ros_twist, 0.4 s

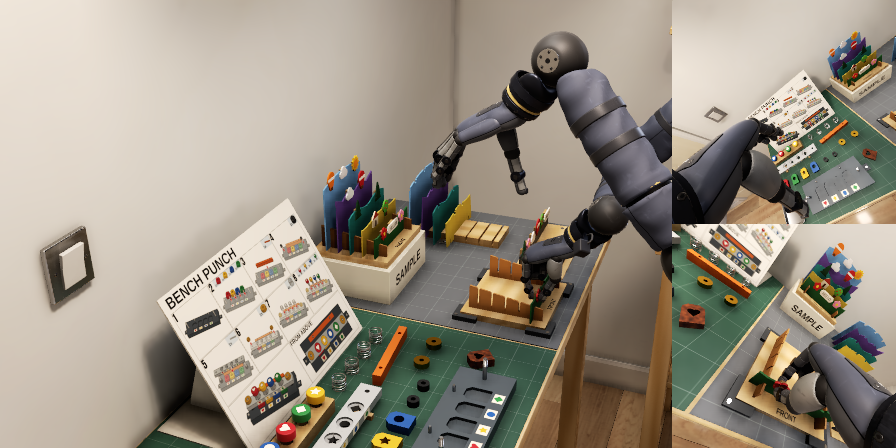R 390 114 58, 7 0 -100, 100 -4 7, 0, tips 15 38 124, 16 57 125, 7 45 63, -10 43 56, -22 41 51. L 403 459 432, 0 0 -100, -100 0 0, 96, tips 15 12 123, 21 -106 124, 4 -106 125, -13 -107 122, -28 -104 102. Base. Camera 50 1599 929, 42 -80 -43, -89 -45 -4

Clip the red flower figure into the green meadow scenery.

right_twist: {linear: {x: 0.000, y: 0.000, z: -0.009}, angular: {x: 0.00, y: 0.00, z: 0.00}}
right_gripper: {position: 0.000}
right_thumb: {thumb_x: 0.000, thumb_y: 0.000, thumb_z: 0.000}
right_index: {index_x: 0.002, index_y: -0.002, index_z: -0.002}
right_middle: {middle_x: 0.000, middle_y: 0.000, middle_z: 0.000}
right_ring: {ring_x: 0.000, ring_y: 0.000, ring_z: 0.000}
right_little: {little_x: 0.000, little_y: 0.000, little_z: 0.000}
left_twist: {linear: {x: 0.000, y: 0.000, z: 0.000}, angular: {x: 0.00, y: 0.00, z: 0.00}}
left_gripper: {position: 0.096}
left_thumb: {thumb_x: 0.000, thumb_y: 0.000, thumb_z: 0.000}
left_index: {index_x: 0.000, index_y: 0.000, index_z: 0.000}
left_middle: {middle_x: 0.000, middle_y: 0.000, middle_z: 0.000}
left_ring: {ring_x: 0.000, ring_y: 0.000, ring_z: 0.000}
left_little: {little_x: 0.000, little_y: 0.000, little_z: 0.000}
cmd_vel: {linear: {x: 0.000, y: 0.000}, angular: {z: 0.000}}
